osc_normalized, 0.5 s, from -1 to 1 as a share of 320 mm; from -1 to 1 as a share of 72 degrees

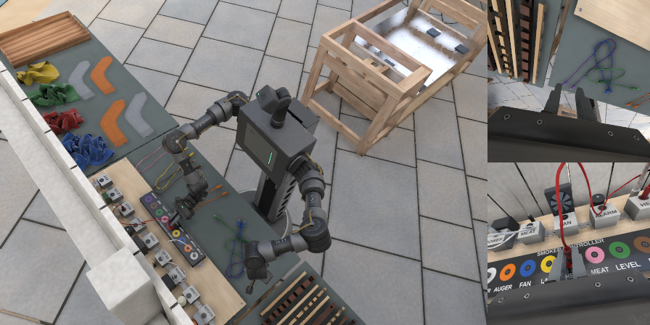R 619 -61 82, 83 3 -56, 3 -100 0, 12. L 465 429 242, -33 -6 -94, 17 -98 0, 27. Base. Camera 923 640 1745, -41 -38 -83, -77 63 9

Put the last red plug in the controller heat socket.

[-0.002, 0.001, -0.024, 0.000, 0.000, 0.000, 0.99, 0.000, 0.000, 0.000, 0.000, 0.000, 0.000, 0.51, 0.000, 0.000, 0.000]
